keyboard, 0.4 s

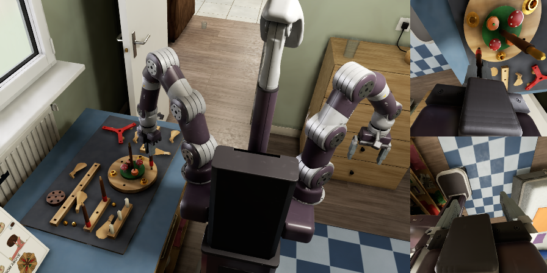R 632 853 922, 0 100 0, 98 0 -21, 94. L -184 1022 1093, 0 100 0, -78 0 62, 13. Base. Camera 1166, 3 65 76, 100 -5 0

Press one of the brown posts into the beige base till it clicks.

L> f5 w1 x13
